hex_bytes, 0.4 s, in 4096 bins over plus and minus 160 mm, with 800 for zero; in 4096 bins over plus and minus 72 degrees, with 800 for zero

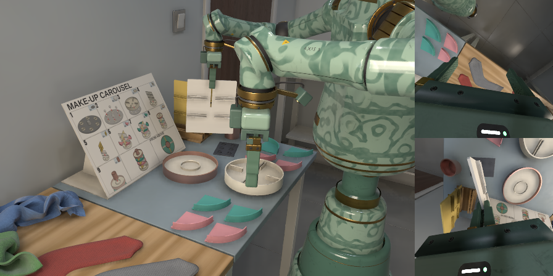R 29 413 1428, -2 100 1, 2 1 -100, 4. L 94 358 709, 1 100 1, -10 1 -99, 110. Base. Camera 1440, 1 40 92, 100 -3 0

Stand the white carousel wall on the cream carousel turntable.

AB5C738017FC7FD59DFFA800800800800800800000800800800
